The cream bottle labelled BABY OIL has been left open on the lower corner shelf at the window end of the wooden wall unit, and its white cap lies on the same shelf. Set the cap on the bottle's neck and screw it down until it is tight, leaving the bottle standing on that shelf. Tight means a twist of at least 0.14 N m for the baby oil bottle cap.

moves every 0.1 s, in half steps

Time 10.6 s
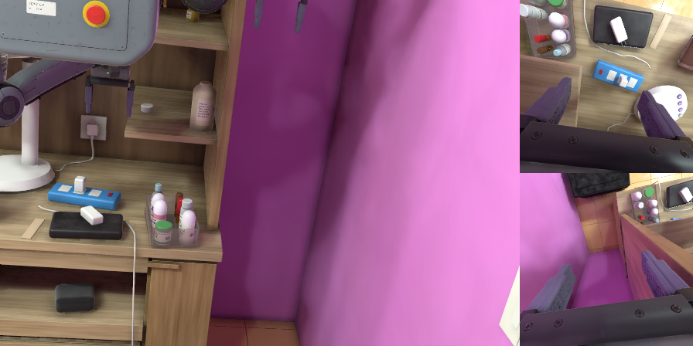C523 R516573661500600500401500490094e545498593 L413643662500600500401500490094e364620592

hold
B495500500
B482500500
B467500500
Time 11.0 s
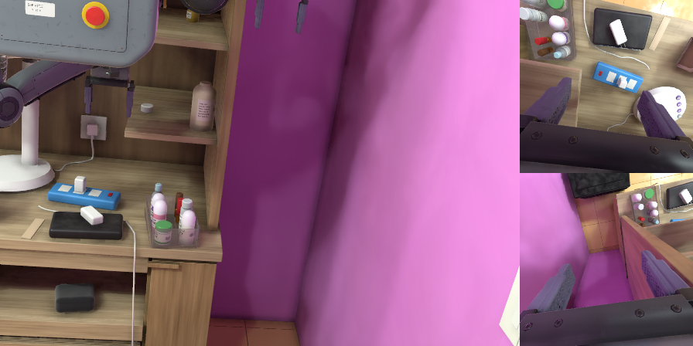C523 R517572656500600500401500490094e545498590 L413643658500600500401500490094e364620589

B455500500
B451500500
B456500500
B468500500
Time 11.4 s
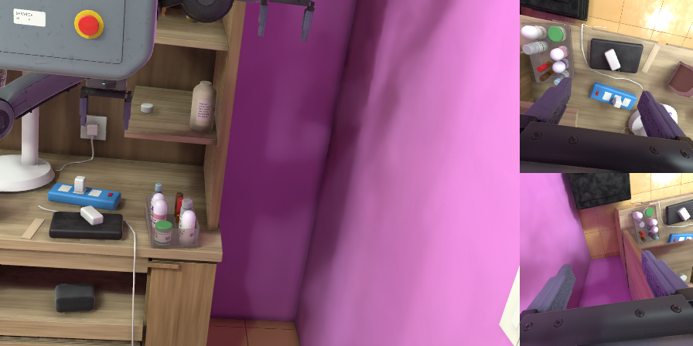C523 R519573637500600500401500490094e547498570 L415644638500600500401500490094e366620569

B484500500
B496500493
B499498477
B496496460
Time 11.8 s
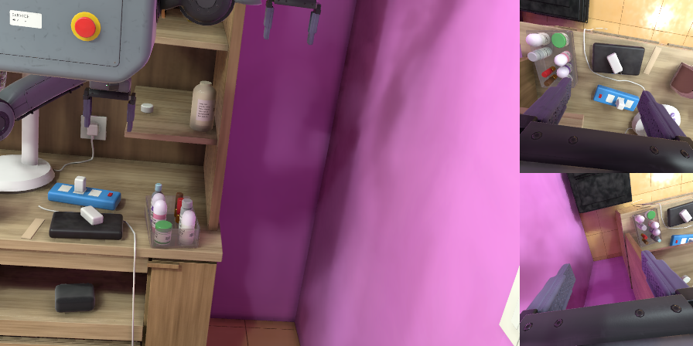C523 R524573628500600500400500495094e549498562 L420643635500600500400500495094e368620566

B493495451
B492496454
B494497467
B498499485
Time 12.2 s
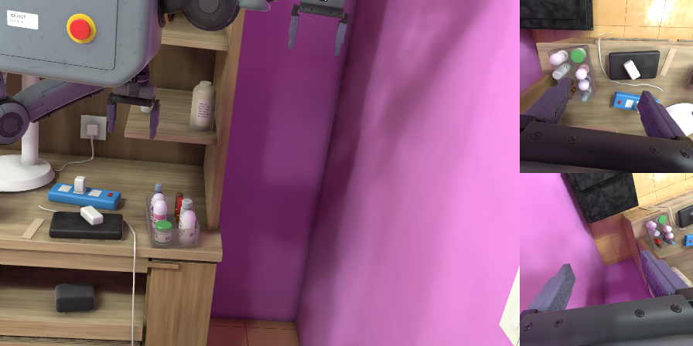C523 R536573611500600500400500507094e553498541 L434644629500600500400500507094e374620569

hold
hold
hold
hold
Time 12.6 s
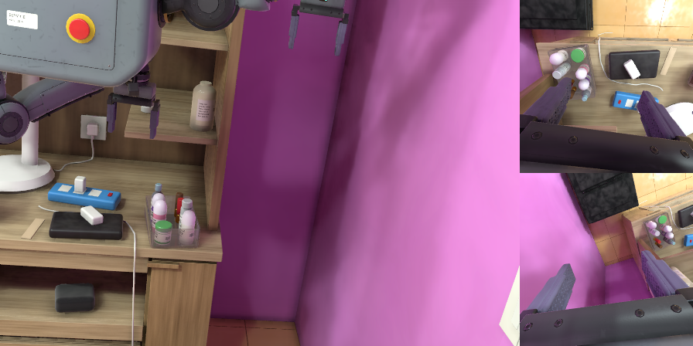C523 R536573612500600500400500507094e553498540 L434643630500600500400500507094e374620569

hold
hold
hold
R497506502501494502500 L501500504503504500500
R494514505502486503500e498496497 L503502510506508501500
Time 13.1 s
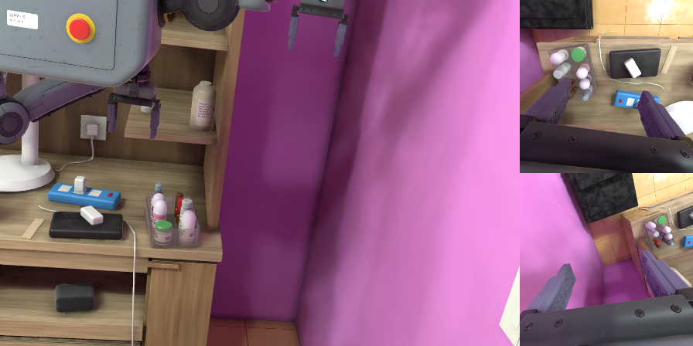C523 R535573612500600500400500505094e553498540 L434643630500600501400500508094e374620569

R487524510503476508500e492486496 L504502519510514500500
R482534513506466511500e489482498 L508504527516522498500
R475546516510452513500e497494500 L509504536520530497500
R469554518512444516500e512520506 L511504542523536498500
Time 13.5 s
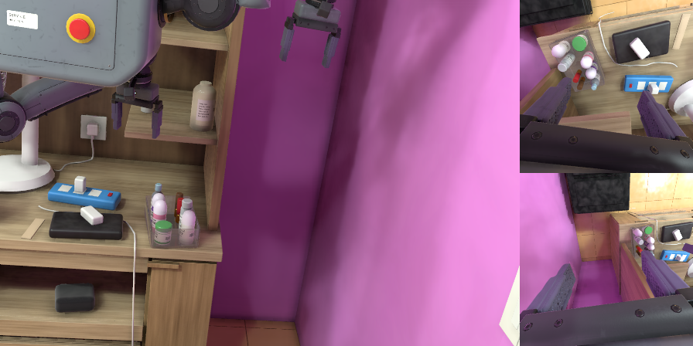C523 R531582615490599504404492473094e552495540 L436644637502599514404498527094e372620571

R464558522515440516500e522538509 L511504544527540500500
R461560522518438517500e523544510 L512502546528542501500
R458558517520438517500 L512500546530542503500
R456556515523440518500 L514498545530542503500
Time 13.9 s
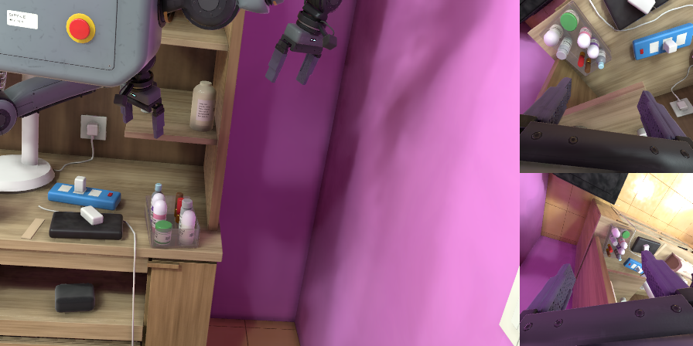C523 R522595619474596509429487430094e556504543 L439645648508594534418487555094e366619575

R455554514528440517500 L512496543531544504500
R452552513529440516500 L512496543532544506500
R451550512534444515500 L511494542533544510500
R450548510536446515500e513548498 L511492542534544512500
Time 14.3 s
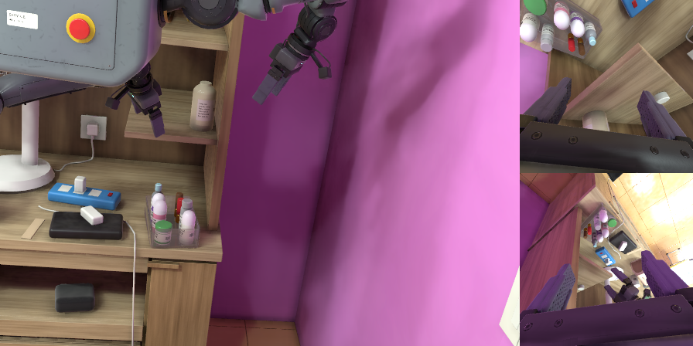C523 R511607622457589515468501405094e561516543 L442643657517584552442466574094e356616584

R449544508540446513500 L512492539534546512500
R449540506541448512500 L511490534534546515500
R449536506546452511500 L510490533535544516500
R449534506547454510500 L510490530535544516500
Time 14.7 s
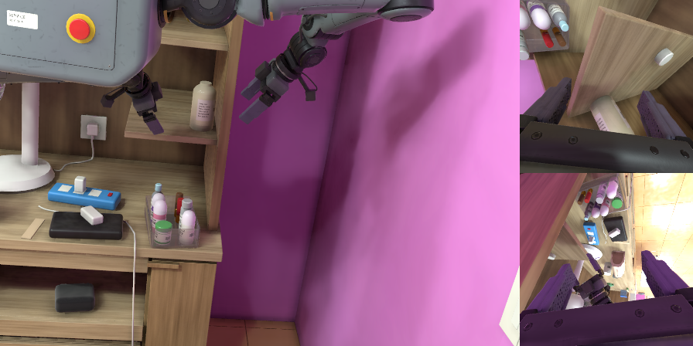C523 R501615623444580522501527404094e563526543 L444642664527573564470444577094e344606599

R451530504550458507500 L509488528536544518500
R451528502555462506500 L506488525537544520500
R453524500556464505500 L506488521538544521500
R456522498558468501500 L505488516541544522500
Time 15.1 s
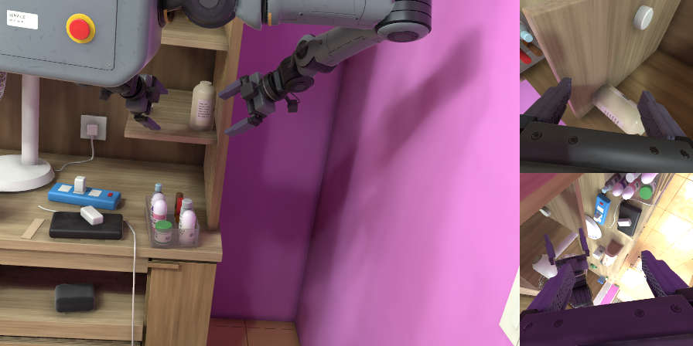C523 R490621623431565532526563427094e564535542 L445639670539558571505421561094e336591612

R459518498560472497500 L502488516542542523500
R462516499562476496500 L500488513544542525500
R466514498562480493500 L499488508544542525500
R469510496563484490500 L496488505546540525500
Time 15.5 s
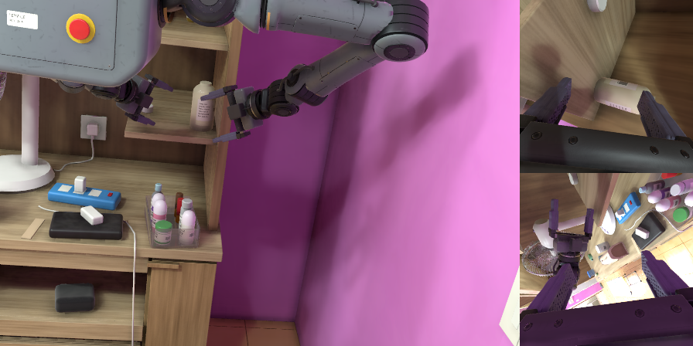C523 R480625623425547547540588476094e564542540 L445636673556541572540410520094e334579619

R474508495564490485500 L494488502548540527500
R480508493564494482500 L492490499549540526500
R484506492562498479500 L488492494548538524500
R490506490558502474500 L486492491548536524500e486488501
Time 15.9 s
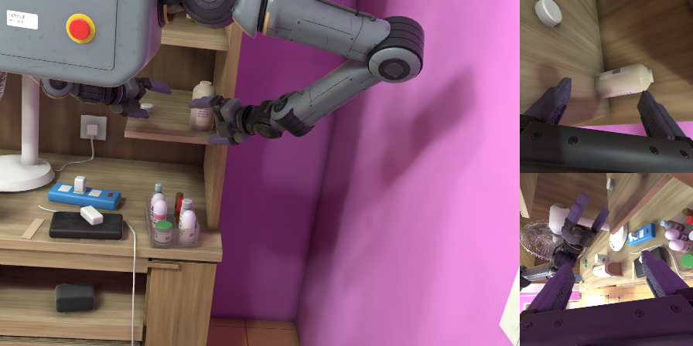C523 R476627622429531563554582519094e563551537 L443634672570527566556421473094e332572622

R496504488556506468500e491542472 L480492490552536523500e476500491
R502504486555510464500e489544466 L475494486554536522500e468508484
R508508481552514459500e488542467 L470496480554534522500e466504485
R512508479548516457500 L469494478554532522500e466502485
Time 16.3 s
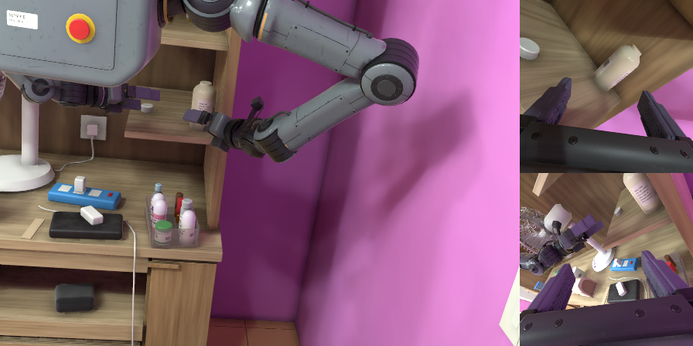C523 R477628618443521579576550542094e561560530 L437633668583516554554452431094e325573620

R518508477542518453500 L466494478554532519500e461500482
R519508476537520452500 L466494478552530516500e460506477
R518506477529518458500 L478498484545526514500e474510482
R516506481520514467500 L495498494537520510500
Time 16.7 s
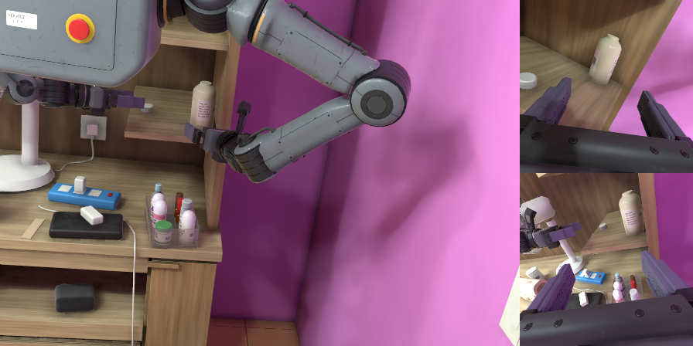C523 R481630612461515591592511538094e557568523 L431632664591509540541488410094e318574615

R513504488515510476500 L520496510528514507500
R510502493509508486500 L540498523518510504500
R505500496502504493500 L559498536510506503500
R502500499 L570500540
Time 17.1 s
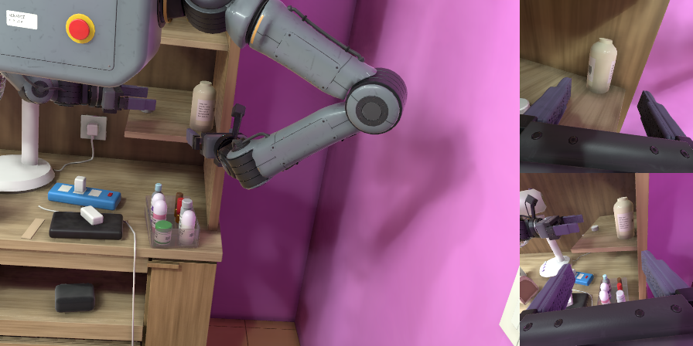C523 R483630611466514593594500534094e556571519 L441631670594507535535501406094e326575619

L566500538
L550502530
L533500520
L520500513
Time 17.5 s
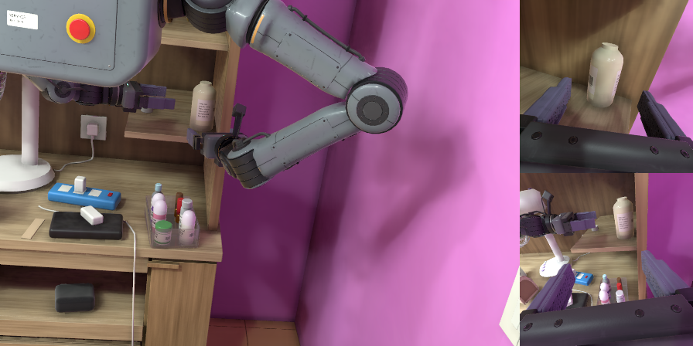C523 R483630611466514593594500534094e556571519 L451631676594507535535500406094e337578621

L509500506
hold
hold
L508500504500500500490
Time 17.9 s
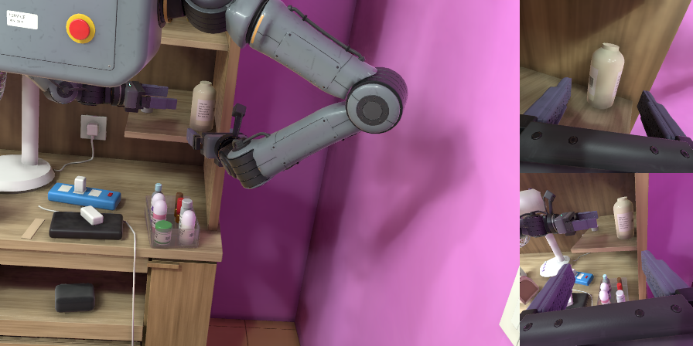C523 R483630611466514593594500534094e556571519 L452631676593507535535500406094e338578621

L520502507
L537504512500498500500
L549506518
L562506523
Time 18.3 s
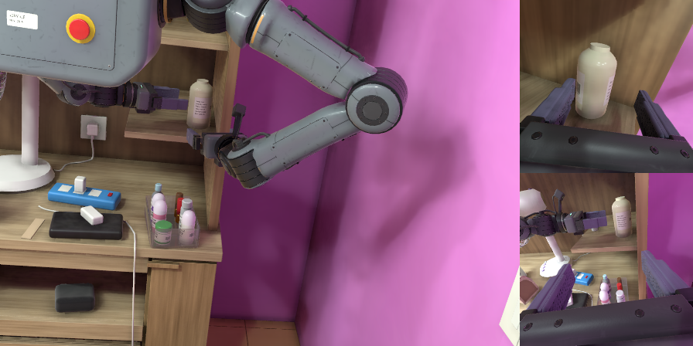C523 R483630611466514593594500534094e556571519 L461632680593507536536500407084e345580621

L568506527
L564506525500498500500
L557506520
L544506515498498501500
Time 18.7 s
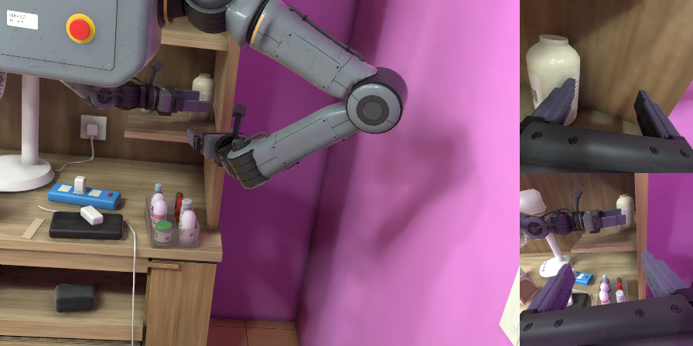C523 R483630611466514593594500534094e556571519 L475634685593507536536500407084e361584620

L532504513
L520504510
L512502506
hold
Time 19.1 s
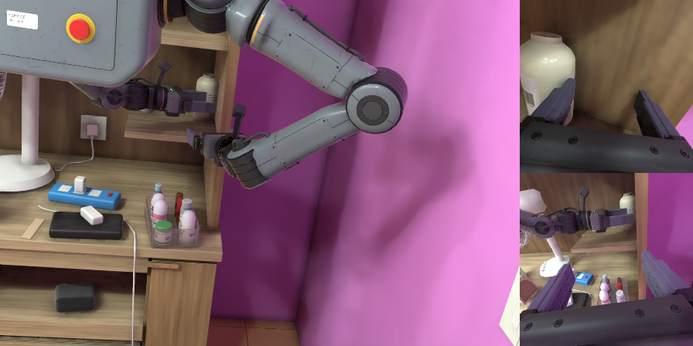C523 R483630611466514593594500534094e556571519 L479634687593507537537500407084e368586618

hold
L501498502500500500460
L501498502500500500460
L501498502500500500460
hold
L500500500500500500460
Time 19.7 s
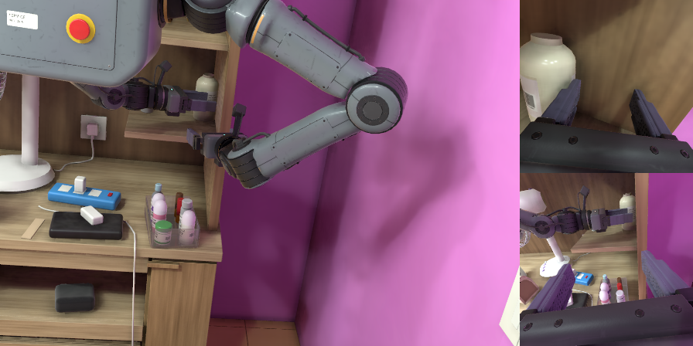C523 R483630611466514593594500534094e556571519 L479634687593507537537500407070e369586618

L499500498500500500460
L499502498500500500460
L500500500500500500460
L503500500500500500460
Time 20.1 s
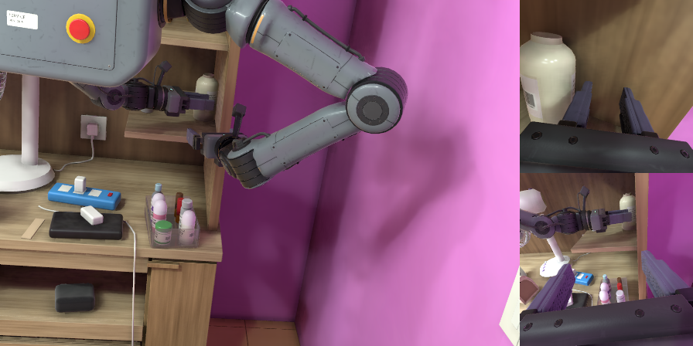C523 R483630611466514593594500534094e556571519 L479634687593507537537500407033e368586618

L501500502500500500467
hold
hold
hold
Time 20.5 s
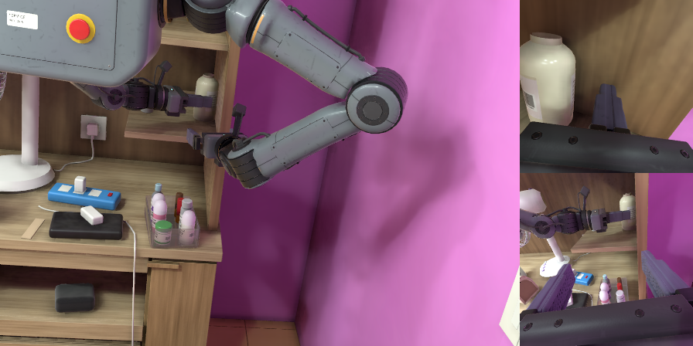C523 R483630611466514593594500534094e556571519 L479634687593507537537500407000e369586618

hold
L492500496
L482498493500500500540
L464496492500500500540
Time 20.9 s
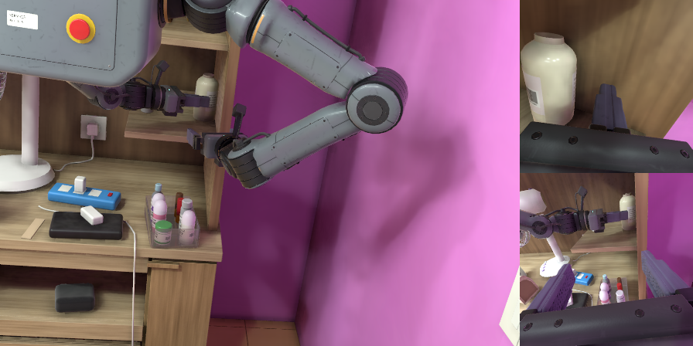C523 R483630611466514593594500534094e556571519 L476634686593507537537500407000e366585619

L450496490500500500540
L443498498500502500540e451484512
L447496512500502500540
L461494534502502499540
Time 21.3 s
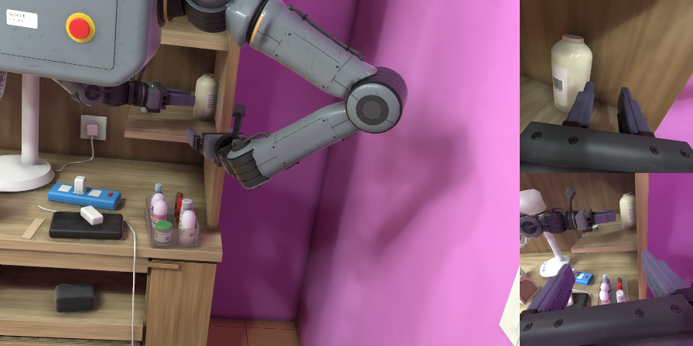C523 R483630611466514593594500534094e555570519 L464633687593507536536500407042e355582621

L471496552502504499540
L485496556500504500533
L491498554500502500500
L496500541500502500500
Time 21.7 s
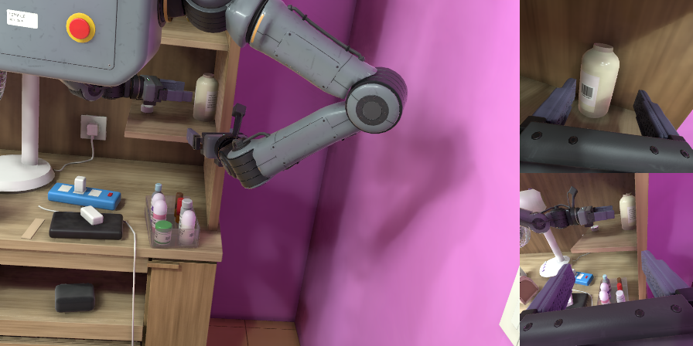C523 R483630611466514593594500534094e555571519 L461632699594507534534500406082e362584620

L496500525
L498500511
hold
hold
R498500501 L498500501
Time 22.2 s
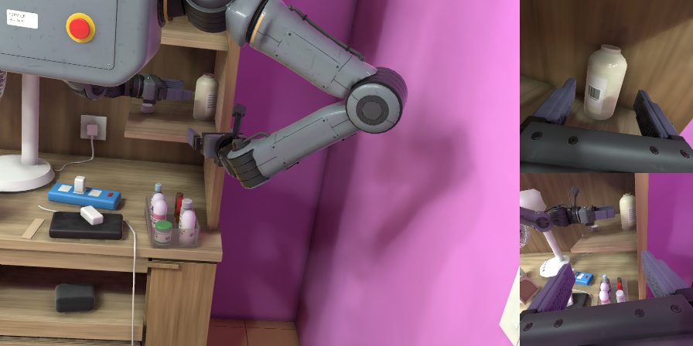C523 R483630611466514593594500534094e555570519 L461632701594507534534500406082e366585618

R497500502500498500500 L492500503 B500500498
R492500506 L484500505500498500500 B500499495
R486500508500496500500 L476500505500496500500 B500498491
R483500511500494500500 L468500507500494500500 B500498488
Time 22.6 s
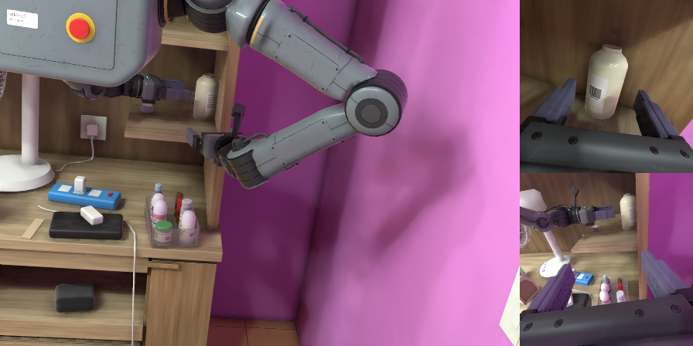C523 R482630611466514593594500535094e555571518 L460632701594507534534500406082e365584620

R480500513500494500500 L459500509500494500500 B500498485
R474500515500494500500 L451500508500494500500 B500497483
R471500515500492500500 L448500509500492500500 B501497481
R471500519500492500500 L446500511500492500500 B501497479
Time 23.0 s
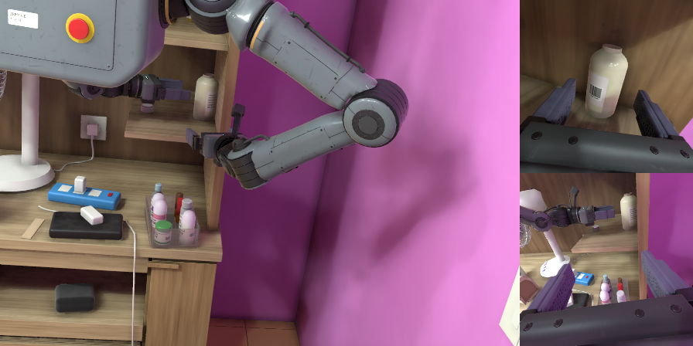C523 R482630611466514593594500535094e554575511 L460632701594507534534500406082e360583625

R470500520500492500500 L444498514500492500500 B500496478
R471500518500490500500 L444500512500492500500 B500496479
R473500514500492500500 L447502508500492500500 B500497480
R474500516500492500500 L449500510500492500500 B500497481
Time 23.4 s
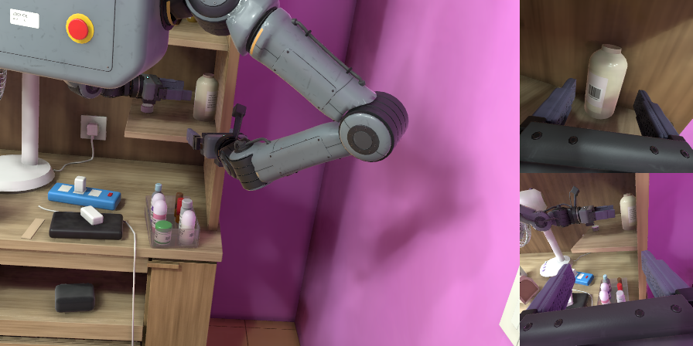C523 R483630611466514593594500535094e553579504 L460632701594507534534500406082e357581629

R474500517500492500500 L452500511500494500500 B500497483
R482498513500494500500 L463500509500496500500 B500498486
R486498509500496500500 L473500505499496499500 B500498489
R489500506 L479500505500496500500 B501498492
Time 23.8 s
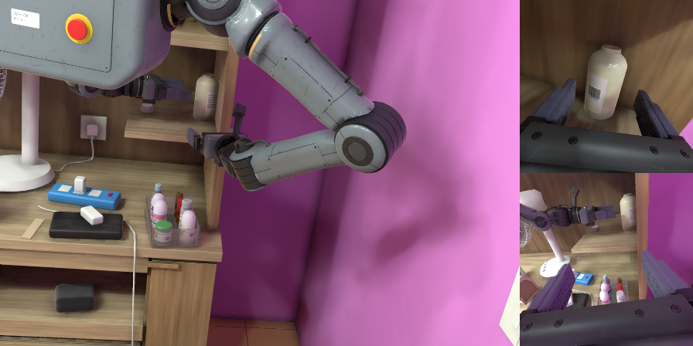C523 R483630611466514593594500535094e551581499 L460632701594507534534500406082e356580632

R493502504500498500500 L490500502 B501499496
hold
L497500500
hold
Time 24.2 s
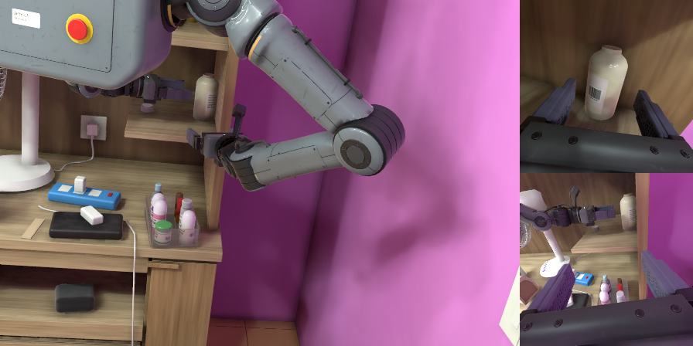C523 R483630611466514593594500535094e551582499 L460632702594507534534500406082e356580633

hold
hold
L507500504
L517502508500502500500
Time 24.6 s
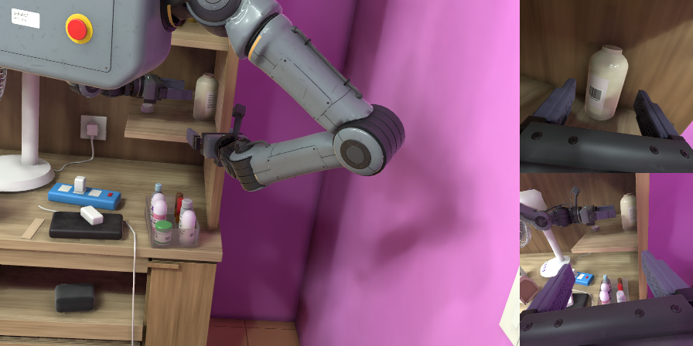C523 R483630611466514593594500535094e551582499 L461632702594507533533500406082e356580633

L532504510500504500500
L543504515500504500500
L550504519500504500500
L552506518
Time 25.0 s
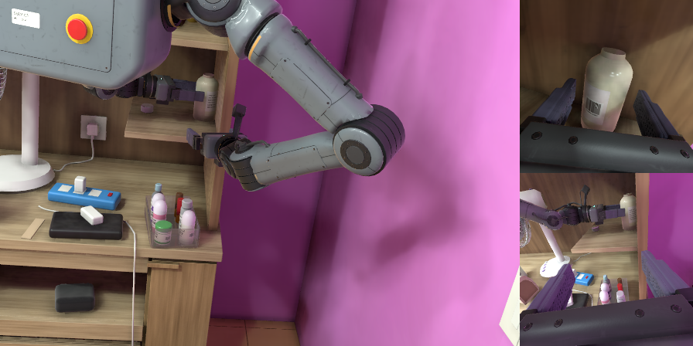C523 R483630611466514593594500535094e551582499 L471633706595507530530500405082e369583631

L543504515
L532502510500500500500
L520502508
L513504504
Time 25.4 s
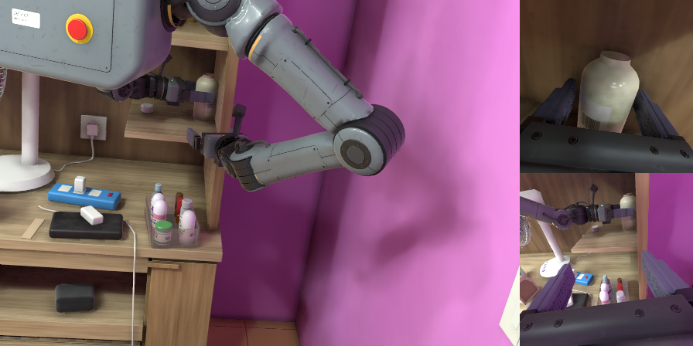C523 R483630611466514593594500535094e551582499 L477634708595507530530500405082e382586627

hold
hold
hold
L499498501500500500460
